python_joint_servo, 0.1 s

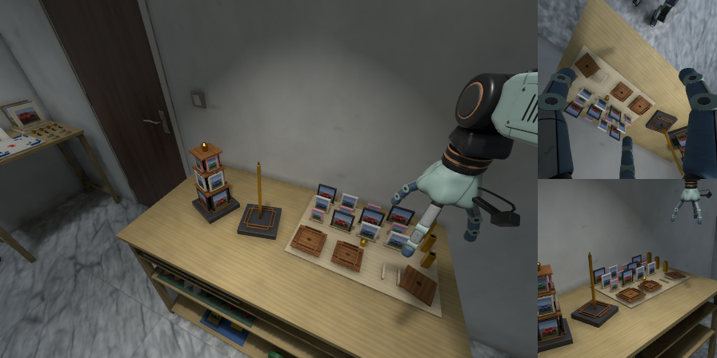R joints -3 5 94 0 76 -87, 435 17 426, 0 0 -100, 0 100 0, 142, tips 0 -82 147, 71 41 147, -71 41 147. Torso joints 312. Base. Head 16 37. Camera 53 234 779, 76 22 -60, 28 -96 0
arm.servo_j([-0.044, 0.084, 1.640, -0.006, 1.330, -1.526])
arm.gripper.move(0.142)
arm.move_thumb(0.000, -0.082, 0.147)
arm.move_index(0.071, 0.041, 0.147)
arm.move_middle(-0.071, 0.041, 0.147)
torso.move(0.312)
base.move(0.000, 0.000, 0.000)
head.move(0.285, 0.648)

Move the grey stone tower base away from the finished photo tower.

arm.servo_j([-0.043, 0.080, 1.643, -0.004, 1.329, -1.527])
base.move(0.024, 0.026, 0.119)
